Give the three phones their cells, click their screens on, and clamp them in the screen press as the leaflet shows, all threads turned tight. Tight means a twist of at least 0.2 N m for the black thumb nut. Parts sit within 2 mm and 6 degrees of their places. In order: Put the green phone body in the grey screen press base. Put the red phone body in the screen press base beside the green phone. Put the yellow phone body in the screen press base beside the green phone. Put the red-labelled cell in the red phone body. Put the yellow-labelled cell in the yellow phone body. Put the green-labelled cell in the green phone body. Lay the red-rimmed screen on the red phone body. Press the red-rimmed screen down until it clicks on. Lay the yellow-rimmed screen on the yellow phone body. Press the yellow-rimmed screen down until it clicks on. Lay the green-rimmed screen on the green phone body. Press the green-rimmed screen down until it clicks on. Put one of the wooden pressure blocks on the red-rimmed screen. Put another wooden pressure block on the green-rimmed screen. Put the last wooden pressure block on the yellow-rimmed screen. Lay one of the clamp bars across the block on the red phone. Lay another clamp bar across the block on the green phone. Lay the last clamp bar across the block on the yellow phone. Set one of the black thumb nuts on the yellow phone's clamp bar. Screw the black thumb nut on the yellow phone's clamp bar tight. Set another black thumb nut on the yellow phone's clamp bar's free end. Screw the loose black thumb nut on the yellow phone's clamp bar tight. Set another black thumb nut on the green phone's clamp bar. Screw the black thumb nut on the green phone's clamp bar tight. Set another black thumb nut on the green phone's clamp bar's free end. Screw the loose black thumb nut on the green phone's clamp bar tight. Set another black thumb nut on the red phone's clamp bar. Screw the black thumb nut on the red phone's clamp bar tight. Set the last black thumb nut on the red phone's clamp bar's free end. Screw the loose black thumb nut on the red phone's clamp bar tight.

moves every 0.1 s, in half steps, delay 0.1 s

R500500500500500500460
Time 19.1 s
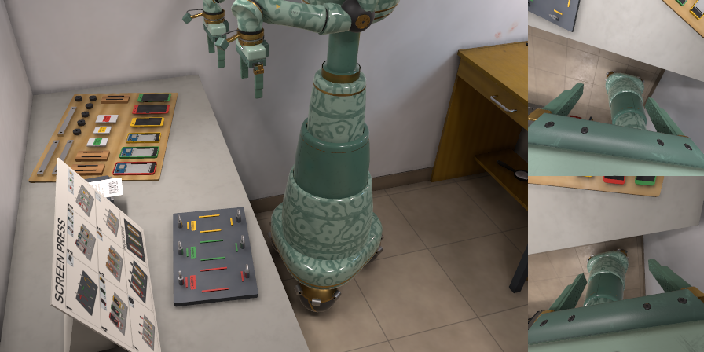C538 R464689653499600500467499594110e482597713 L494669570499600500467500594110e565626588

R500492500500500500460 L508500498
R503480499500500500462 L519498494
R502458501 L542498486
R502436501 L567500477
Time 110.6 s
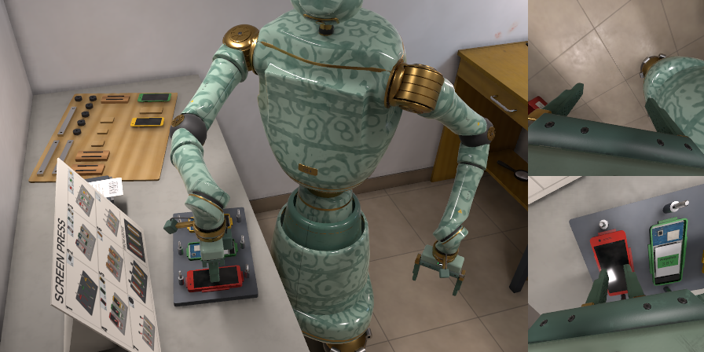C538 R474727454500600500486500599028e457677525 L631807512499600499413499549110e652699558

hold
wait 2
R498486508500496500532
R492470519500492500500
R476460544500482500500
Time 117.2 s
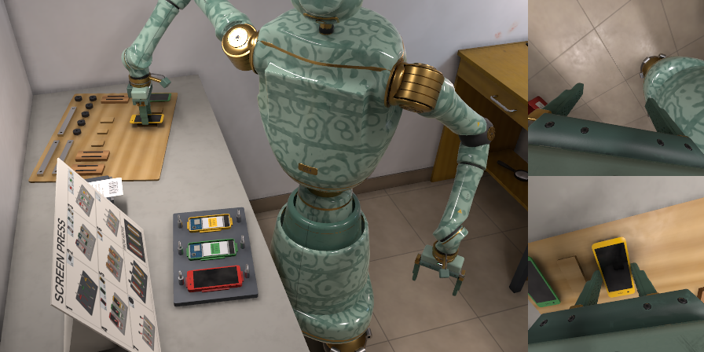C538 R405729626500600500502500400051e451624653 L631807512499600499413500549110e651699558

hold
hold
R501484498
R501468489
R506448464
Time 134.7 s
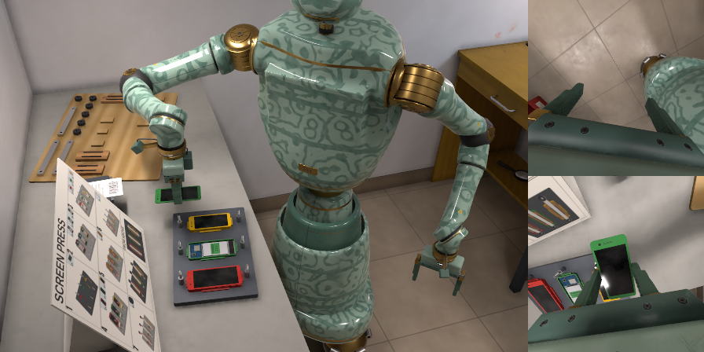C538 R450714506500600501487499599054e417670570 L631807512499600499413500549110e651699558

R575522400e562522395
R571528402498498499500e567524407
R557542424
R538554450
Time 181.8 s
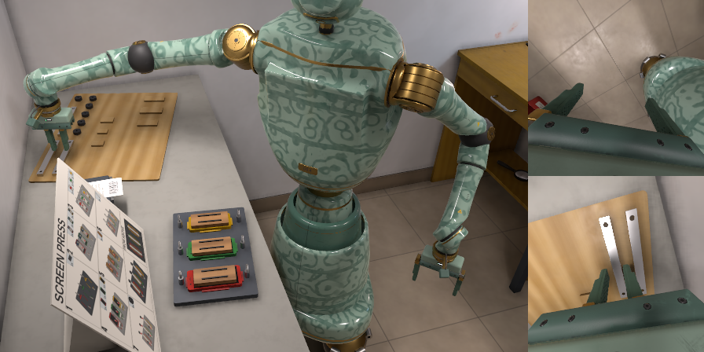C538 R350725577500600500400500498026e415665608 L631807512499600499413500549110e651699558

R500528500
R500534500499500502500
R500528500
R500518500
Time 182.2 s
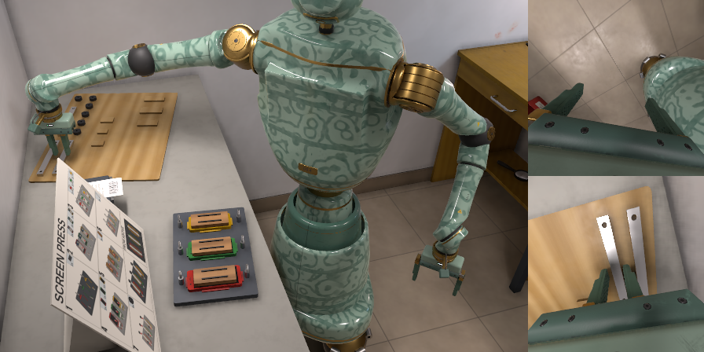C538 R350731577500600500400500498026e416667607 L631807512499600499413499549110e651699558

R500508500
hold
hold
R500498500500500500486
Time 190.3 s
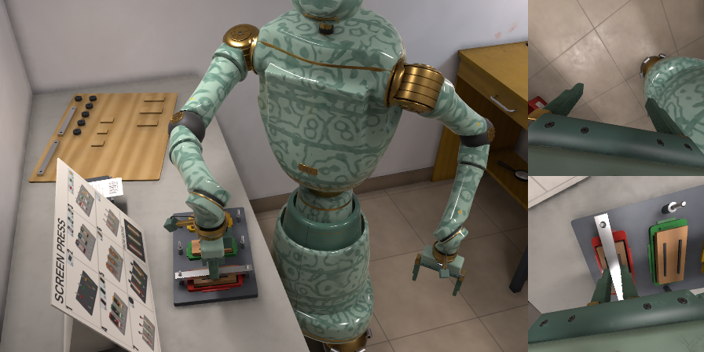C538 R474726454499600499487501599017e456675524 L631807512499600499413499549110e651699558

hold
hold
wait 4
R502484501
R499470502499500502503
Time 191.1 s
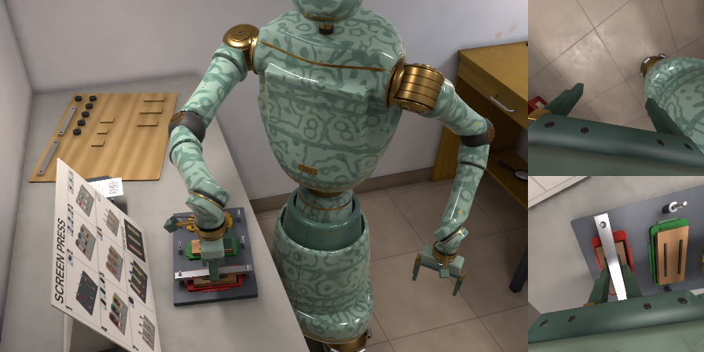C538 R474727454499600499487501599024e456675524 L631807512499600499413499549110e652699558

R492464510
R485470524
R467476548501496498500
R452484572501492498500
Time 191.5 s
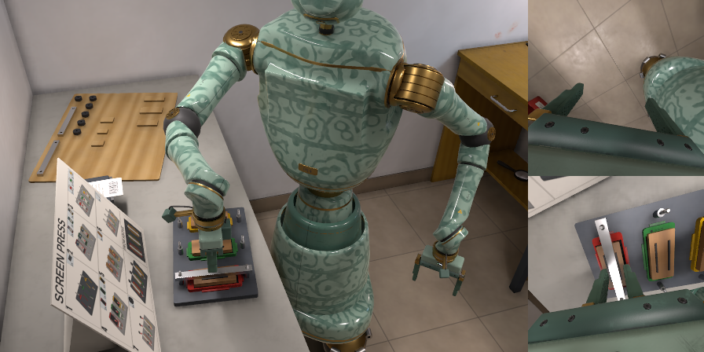C538 R473720456498600499487501599027e452672526 L631807512499600499413499549110e652699558

R438490594502490501500
R429492605502488501500
R427494608503486499500e419508602
R426496610501484498500e431508606
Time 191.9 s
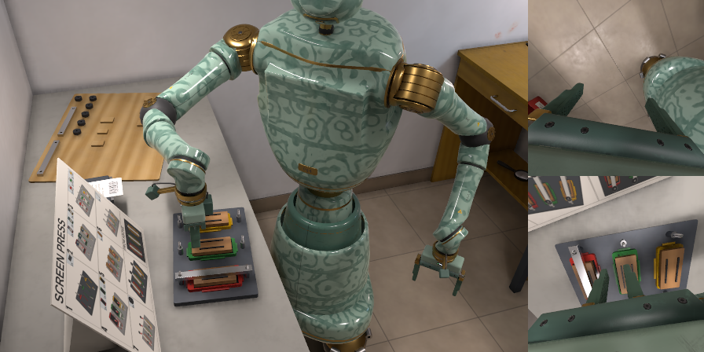C538 R458717477498600498478501598027e430674547 L631807512499600499413499549110e651699558

R426498610503484499500e440502611
R426498610503484499500e448496613
R427498608503482499500e456494617
R429498609503480499500e466490621
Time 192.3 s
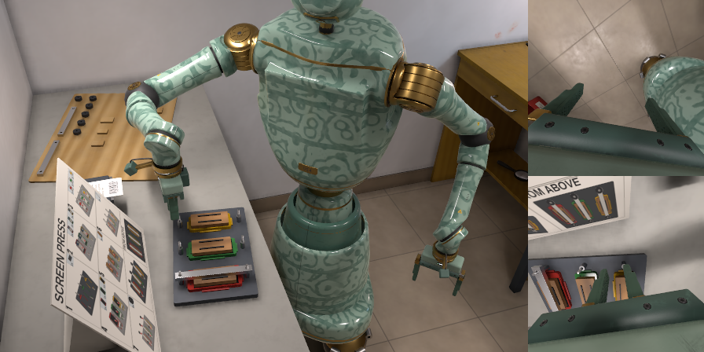C538 R443717499498600498467501594027e418674571 L631807512499600499413499549110e651699558

R426498610503480499500
R426498610503480499500
R427500608501480498500
R427500608500480500500
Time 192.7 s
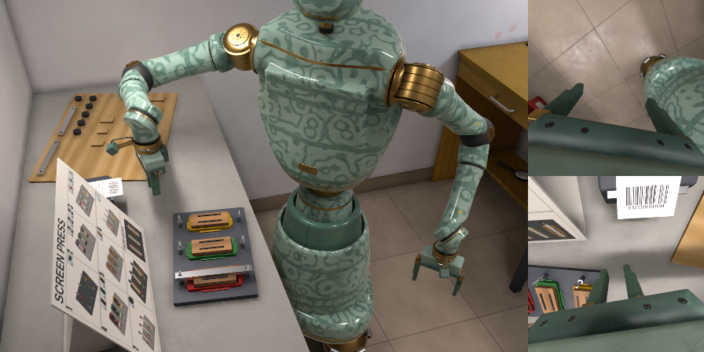C538 R427717522499600499453501588027e414669597 L631807512499600499413499549110e651699558

R427500608502480501500
R427498608503478499500
R427498608503478499500
R428500607500480500500
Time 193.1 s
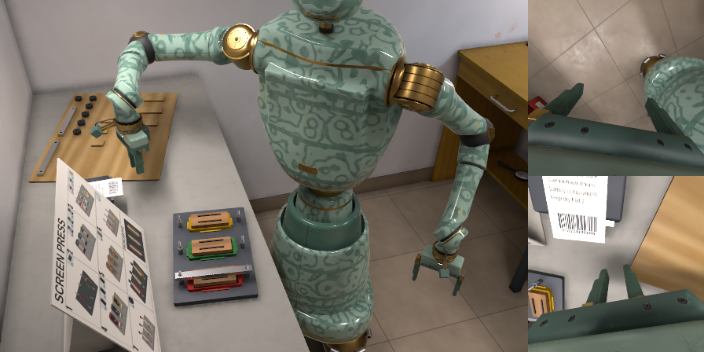C538 R414717542500600499442501581027e416658615 L631807512499600499413499549110e651699558

R428500607500480500500
R426500606500480500500
R428502607500480500500
R427502608502480501500e529462534
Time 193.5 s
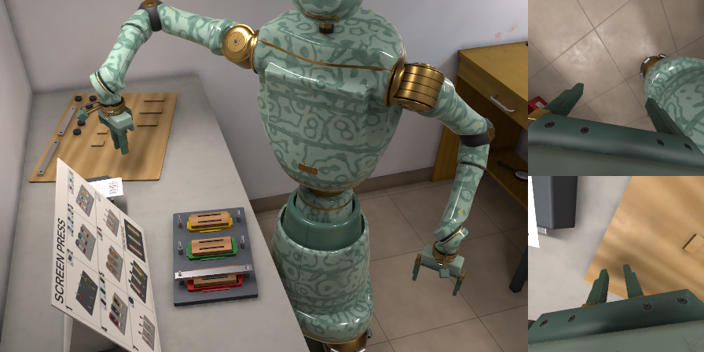C538 R396717568500600499429501571027e425637632 L631807512499600499413499549110e651699558

R428502607502480501500e524476527
R428504607500482500500e518490521
R428506607500482500500
R426506606502484501500
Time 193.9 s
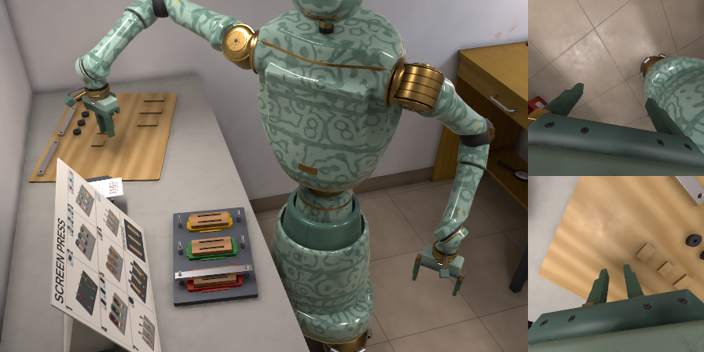C538 R380718591500600499420501561027e429634637 L631807512499600499413499549110e651699558

R428510607502484501500
R429514605502486501500
R434518596502488501500
R442522582502490501500
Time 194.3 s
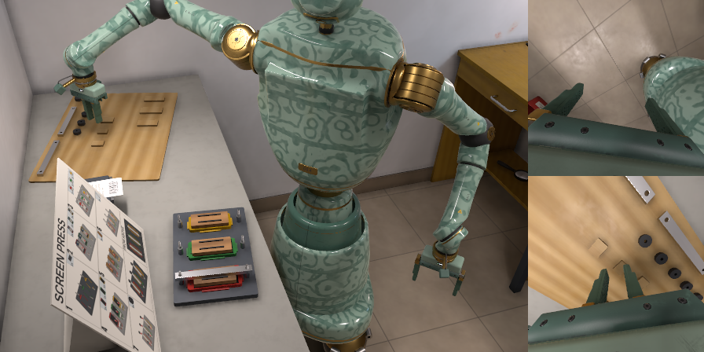C538 R365720614500600500415500552027e427638636 L631807512499600499413499549110e651699558

R460524556502492501500
R479522530
R492514510
hold
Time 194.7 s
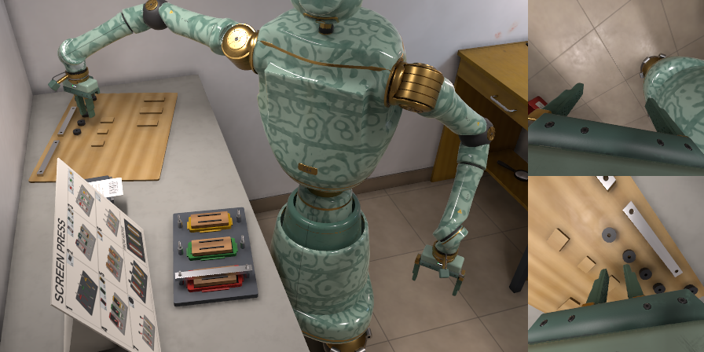C538 R358724624500600500412500548027e425643633 L631807512499600499413500549110e651699558

R500500500
hold
hold
B496498505
B490494513
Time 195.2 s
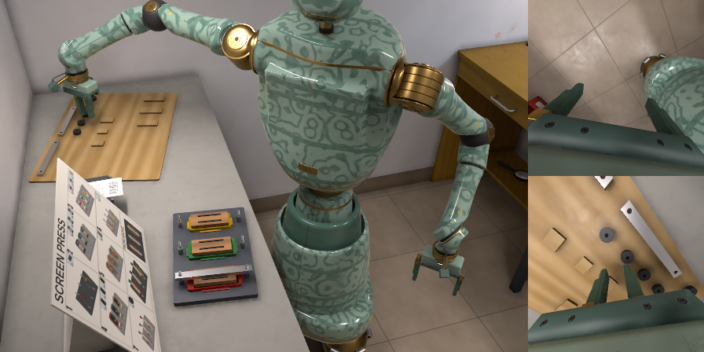C538 R358725624500600501412500548027e424644633 L631807512499600499413500549110e651699558

B483490522
B477486531
B471482539
B467478546
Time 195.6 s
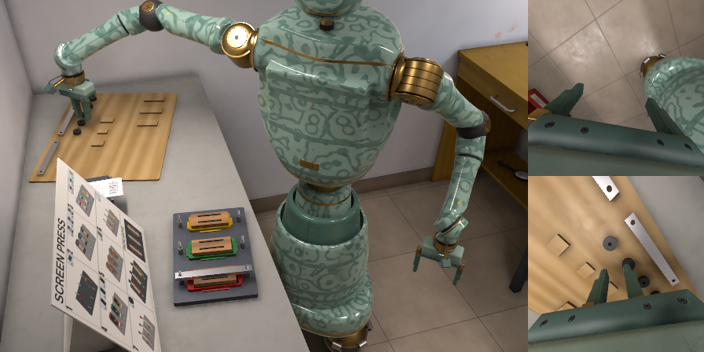C538 R355725620500600501410500543027e421644633 L634807524499600499410499543110e652699571

B463476551
B460474555
B458473558
B457472559
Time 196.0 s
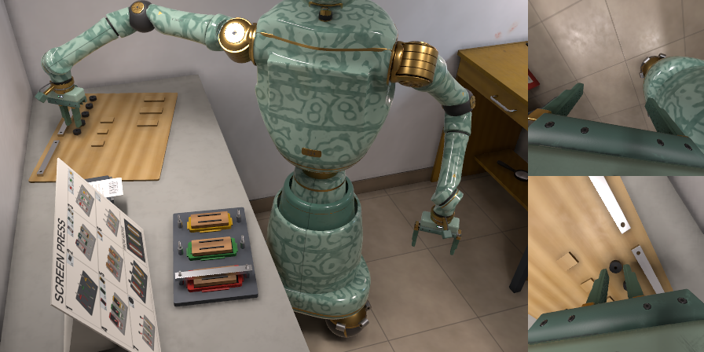C538 R350725608500600501404500529027e413644631 L640807555499600499405499530110e651699604

B458473557
B460474554
B463476551
B467479546
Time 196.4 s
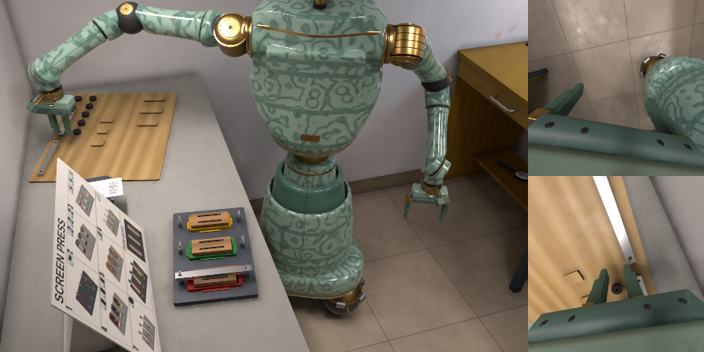C538 R346725595500600501401500512027e405644627 L641807591499600499401499513110e643699641

B471483539
B477486531
B483490522
B490494513
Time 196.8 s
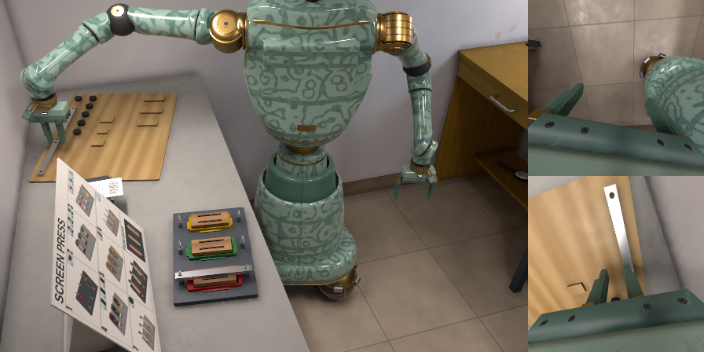C538 R344725585500600500400500500027e399644624 L638807617499600499400500501110e634699667

hold
hold
hold
hold
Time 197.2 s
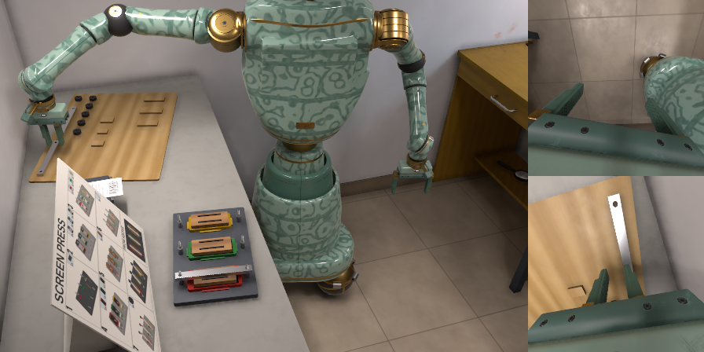C538 R344725583500600501400500498027e398644623 L637807621500600499400499499110e632699671

hold
R493500492
R485500482
R476506473497500501500
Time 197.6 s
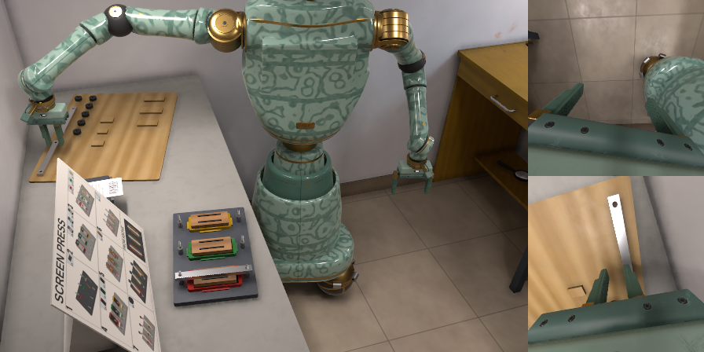C538 R344725582500600501400500498027e398644623 L637807621499600499400499499110e632699671

R472512471
R482524479
R492534489
R498532499
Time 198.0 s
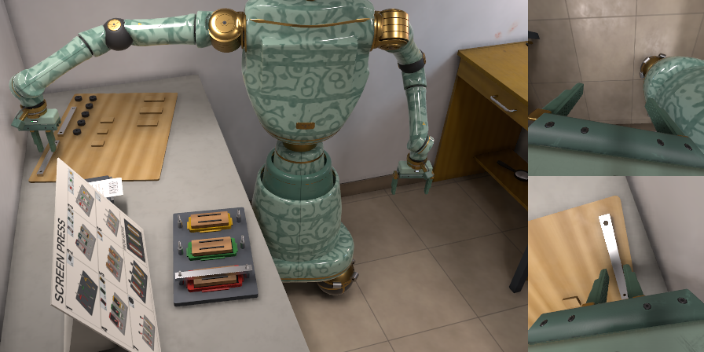C538 R339728577500600499400500498027e398652614 L637807621500600499400500499110e632699671

R499522502
R499512502
R500504500
hold
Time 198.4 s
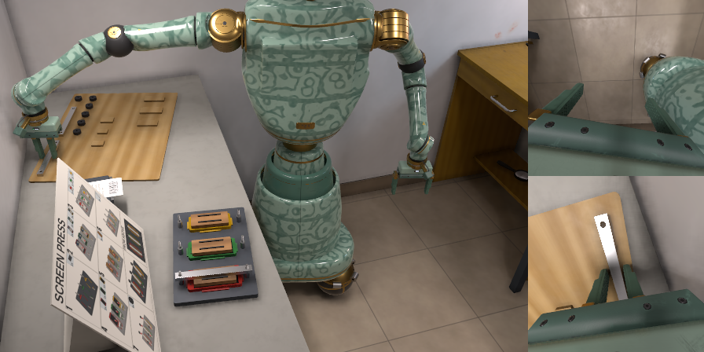C538 R339733577499600499400499498027e398655612 L637807621500600499400500499110e632699671

hold
hold
R500498500500500500485
hold
hold
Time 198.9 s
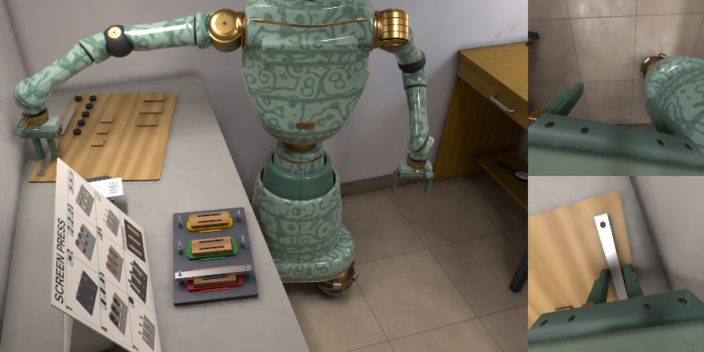C538 R339733577499600499400499498017e398655612 L637807621500600499400500499110e632699671

hold
R500496500
R500490500500500500493
R500484500
R502482501500500500504
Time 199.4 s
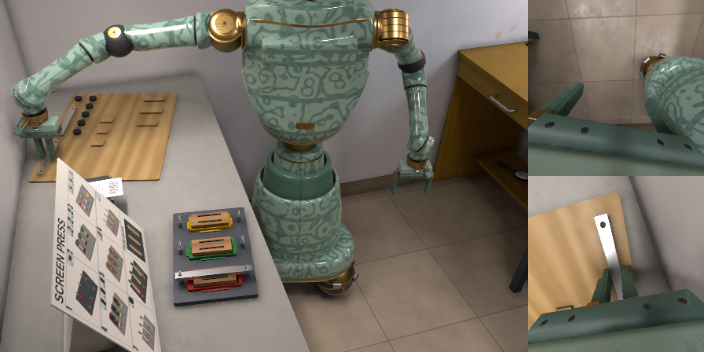C538 R339732577499600500400499498017e398654612 L637807621500600499400500499110e632699671

R502484501
hold
hold
hold
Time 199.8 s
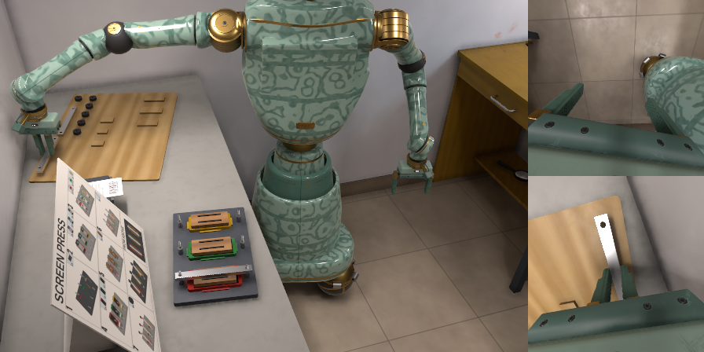C538 R339729577499600500400499498017e398653614 L637807621500600499400500499110e632699671

hold
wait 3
R503484499
R507466495500504500500
R524442486500510500500
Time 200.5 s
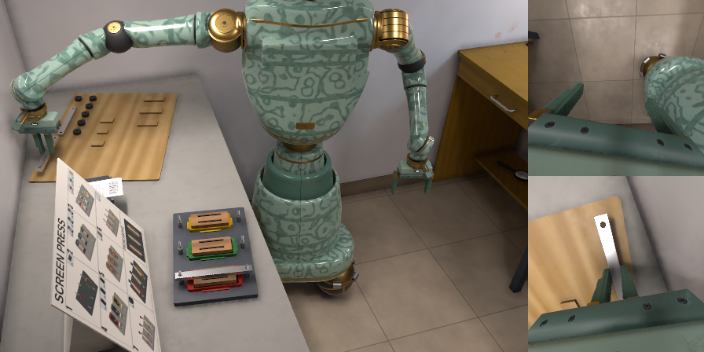C538 R339726576499600499400499499017e398651615 L637807621500600499400500499110e632699671

R546426475500514500500
R573426458500518500500
R594438444500522500500
R605456437501526498500
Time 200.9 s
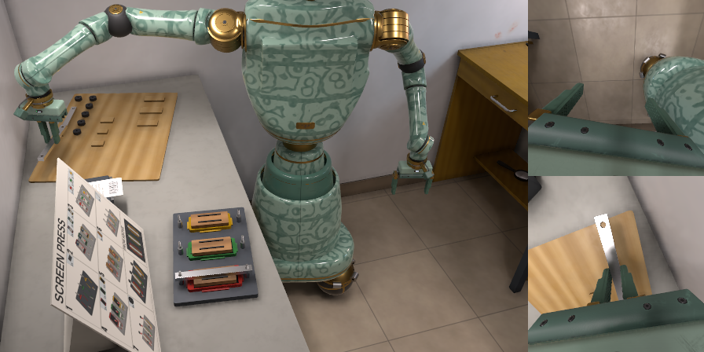C538 R351713570498600500401498510017e398644622 L637807621500600499400500499110e632699671

R611470435499530497500
R613482434499532497500
R613488434501532498500
R614494432501534498500
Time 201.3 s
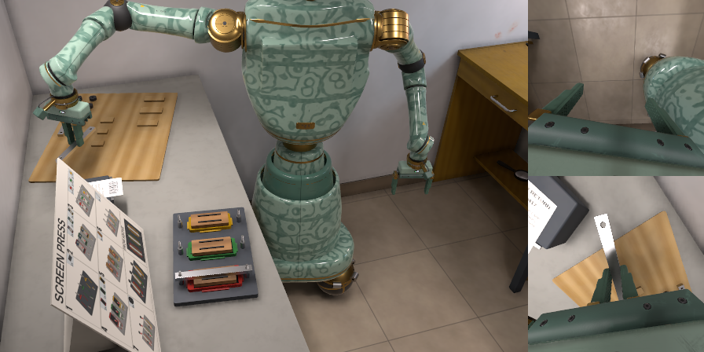C538 R374708556498600500405499532017e398639624 L637807621500600499400500499110e632699671

R614496432499536497500
R614498432499536497500
R613500432500536500500
R611500431500538500500
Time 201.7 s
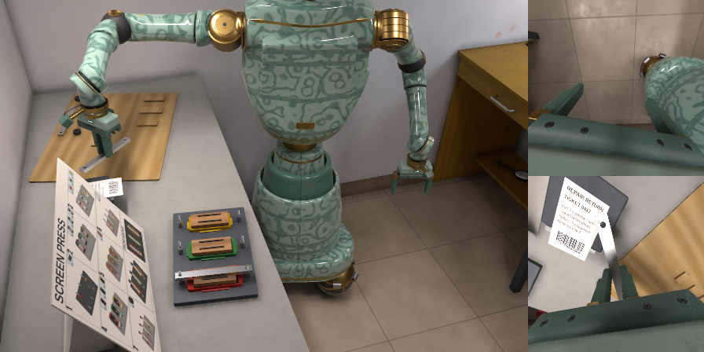C538 R401707540499600500418499558017e398650612 L637807621500600499400500499110e632699671

R610500428498538499500e516564416
R608500427498538499500
R606498426500538500500
R606500423500538500500
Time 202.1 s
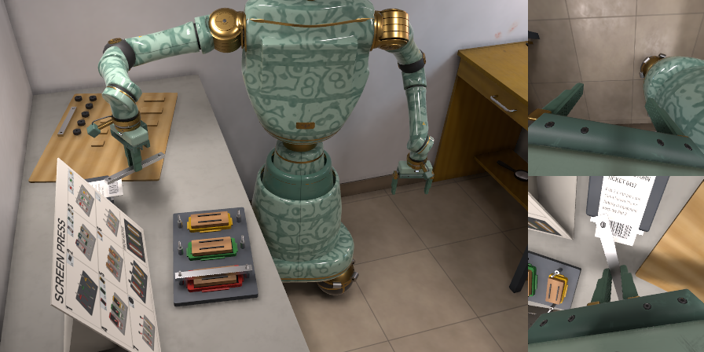C538 R421707526499600500435499576017e401660598 L637807621500600499400500499110e632699671

R603500420498536499500
R601500419498534499500
R598498417500534500500
R593498409500532500500
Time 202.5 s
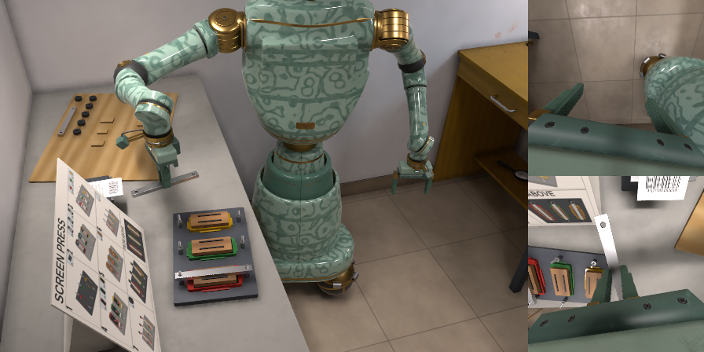C538 R443707509499600501456499590017e412666576 L637807621500600499400500499110e632699671

R588502405498530499500
R583508402497528501500
R578518403497526501500
R567536416498520499500
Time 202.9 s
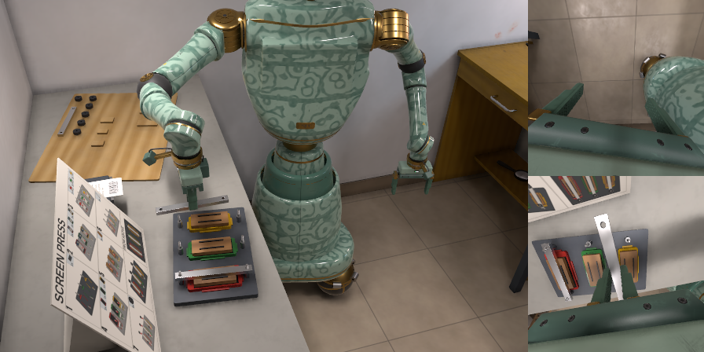C538 R462708489499600501476498597017e432665556 L637807621500600499400500499110e632699671

R551550436496516498500
R526548464496510500500
R508540486497506501500
R498524499
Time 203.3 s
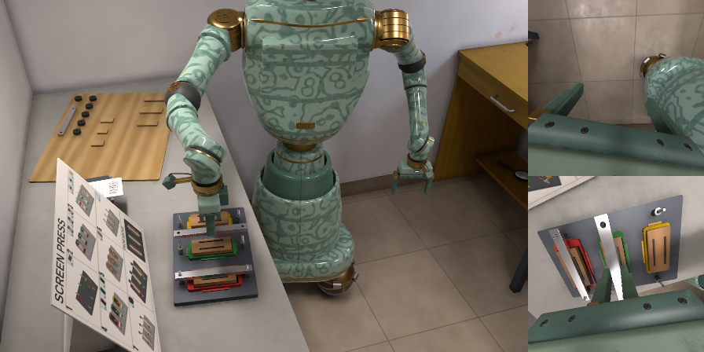C538 R471718477499600500486499599017e452667547 L637807621500600499400499499110e632699671

hold
hold
hold
R500500500
hold
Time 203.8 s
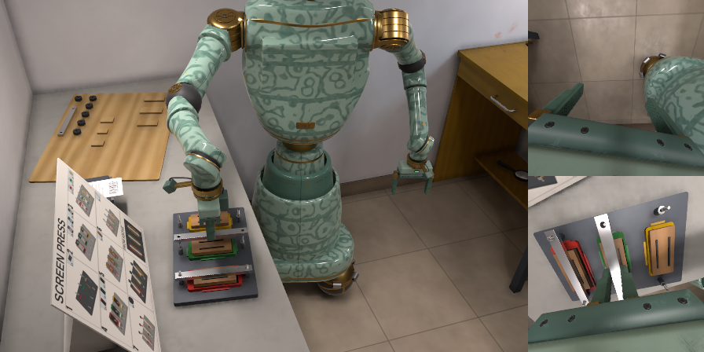C538 R471719477499600500487500599017e452668547 L637807621500600499400499499110e632699671

hold
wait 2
R499506502
R499512502499500502500
R499516502
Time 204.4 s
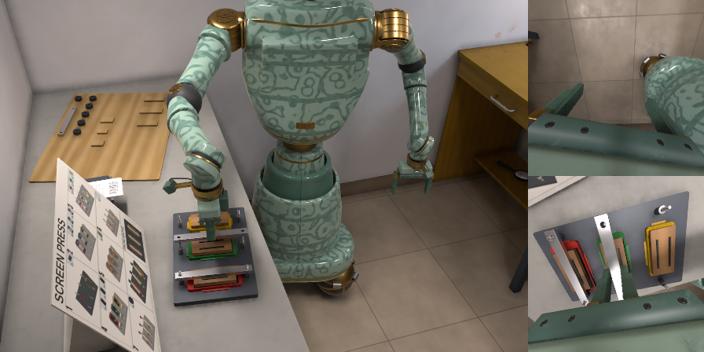C538 R471720477499600500487500599017e452668547 L637807621500600499400499499110e632699671

R500514500497500501500
R500514500
R500512500
hold
